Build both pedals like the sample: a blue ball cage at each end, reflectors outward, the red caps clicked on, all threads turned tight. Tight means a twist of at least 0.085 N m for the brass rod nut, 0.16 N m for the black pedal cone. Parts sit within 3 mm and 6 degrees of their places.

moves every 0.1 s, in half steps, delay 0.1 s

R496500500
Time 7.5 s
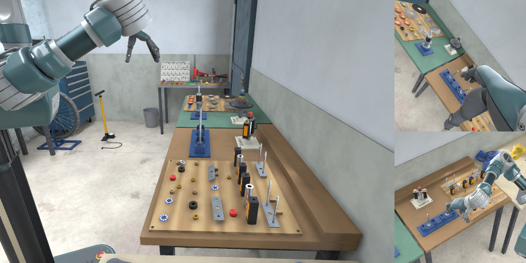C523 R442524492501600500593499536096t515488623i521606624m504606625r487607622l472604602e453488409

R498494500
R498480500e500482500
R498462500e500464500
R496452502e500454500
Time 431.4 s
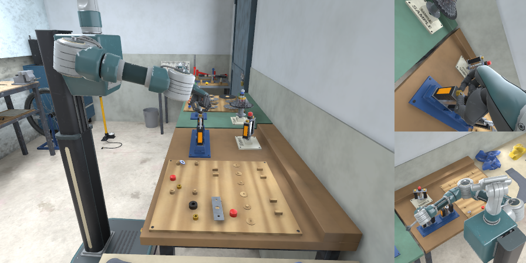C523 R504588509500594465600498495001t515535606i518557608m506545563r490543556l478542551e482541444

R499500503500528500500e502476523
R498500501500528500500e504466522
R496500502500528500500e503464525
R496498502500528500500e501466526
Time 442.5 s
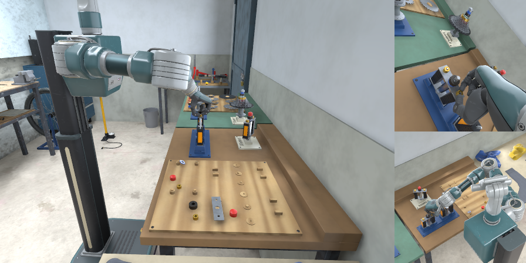C523 R503588494501600499588499548001t518534606i518558608m506543565r491541558l479541552e480524401

R496500502500522500500
R496500502500528500500
R498500501500528500500m500501499r500501499
R498500501500528500500
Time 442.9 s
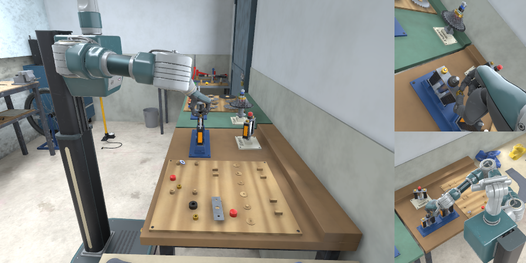C523 R503588494501600499593499536002t517535606i519558608m506544563r490542557l478541552e481525404

R496500502498530501500
R496500502498530501500e508502527
R496500502500530500500
R498500501500530500500
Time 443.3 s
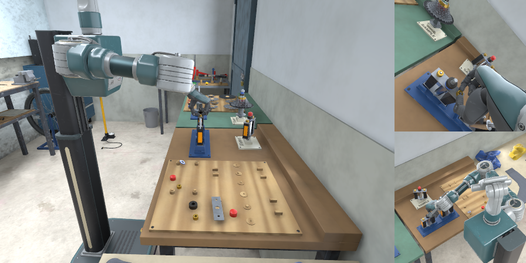C523 R503588494501600499599499516002t517534606i519558608m506545562r490542556l478542551e483527409

R498500501500528500500
R498500501498528501500
R496500502498530501500
R496500502500530500500
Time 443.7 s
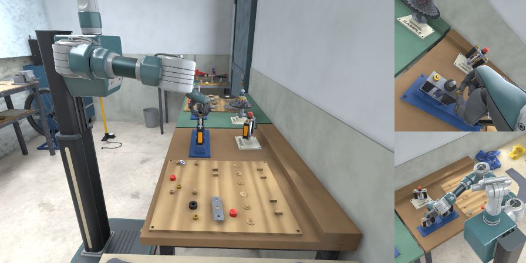C523 R503588494501600499600499496002t516534606i519558608m506545562r490542556l478542551e484529414

R498500501500530500500e504506527
R498500501500530500500
R497500503499530498500
R496500502500528500500
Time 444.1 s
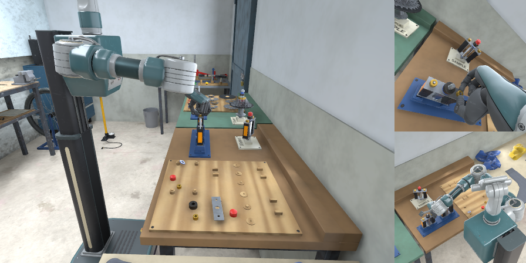C523 R503588494501600499597499474002t515534606i519558608m506545562r490542556l478542551e485530419

R498500501500526500500e503496525
R498500501498522501500e505482524
R499500503498516501500
R499500503500510500500e501492513
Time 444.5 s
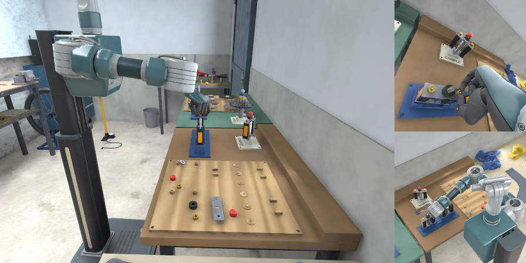C523 R503588494501600499590498457002t514534606i519558608m506545562r490542556l478542551e485530424

R499500503500510500500t507518489r500501499l500500499e502492508
R499500503500510500500e502492508
R500500504500510500500e501492513
R500500504500516500500e502484519
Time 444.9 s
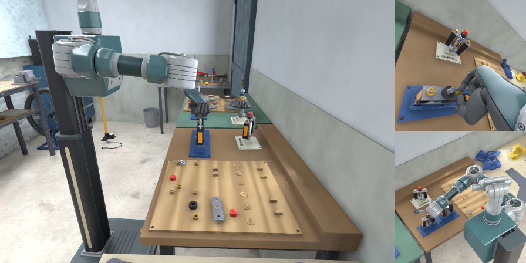C523 R503588494501600499587499450002t515534606i519557608m506545562r490543556l478542551e485528426

R498500505500522500500e503476525
R498500505500518500500
hold
hold
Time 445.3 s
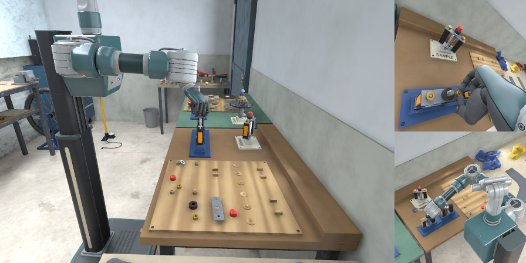C523 R503588494501600499580499440002t514535606i519557608m506545562r490543555l478542550e486525429

R499500503
hold
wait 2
Rt507516491i503485490e501490502
R499500507500498500500t503507497i501493497
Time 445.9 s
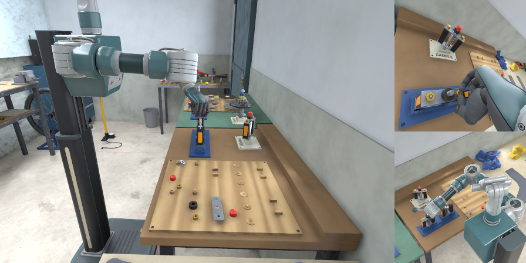C523 R503588494501600499580499439002t514534606i519557608m506545562r490543555l478542550e486525429

Rt500499500i500501500
hold
Rt500498500i500502500
Rt501497501i500502500
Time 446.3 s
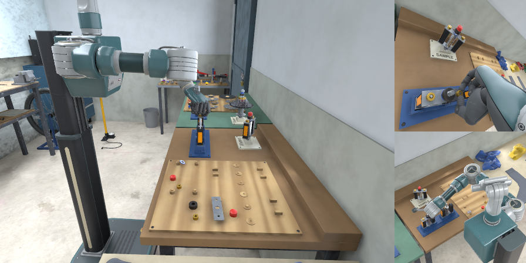C523 R503588494501600499580499440003t514534606i519558608m506545562r490543555l478542550e486523430

Rt501496501i500503500
R498500501499496498500t500498500
R498500501499484498500t500500499i499502499m500499502r500499501l500499501
R500500500500466500500t501501499m500499506r500499502l501497503e500478476
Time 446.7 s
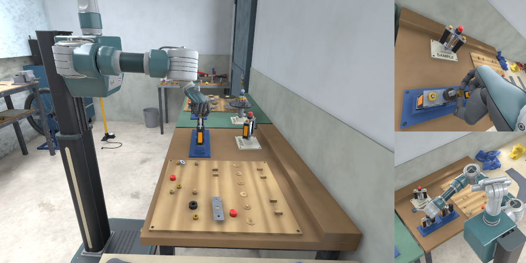C523 R503588495501600499581499441009t515530607i518562608m506545562r490543555l478542550e486523430

R500500500500442500500t502501500m500500507r500499505l500499504
R500498500500420500500t502501500m500500506r500499504l501499503
R500500500500408500500t502501500m500500506r500499506l501500506e490474421
R500498500500412500500m500500502r500499505
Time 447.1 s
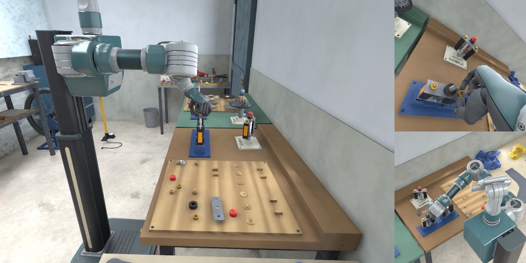C523 R503588495501600499597499475008t516531606i518563608m506544569r490541560l478540554e486519422

R498498501500444500500t501500500m500500502r500499504
Rm500500502r500500502
Rm500500502
R497500503500500500500
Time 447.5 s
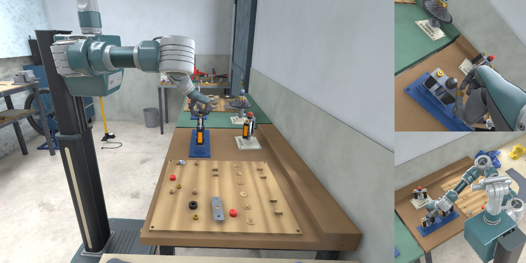C523 R503588494501600499599499517007t517531606i518563608m506544573r490540565l479539559e484516412

Rt500503500i500498500m500500501r500500501
Rt500505500i501495500
hold
Rt500498500i501495500
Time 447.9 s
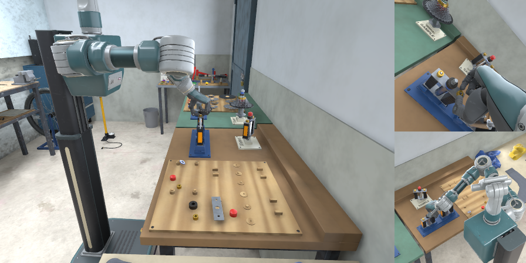C523 R503588494501600499599499517004t518533607i518561608m506544574r490540566l479539559e484516411

Rt500501498i500497498
Rt501509495i501491495m500500497r500500497l500500498
Rt502517491i503486491
R497500503t502518490i503485490m500500497r500500497l501500497
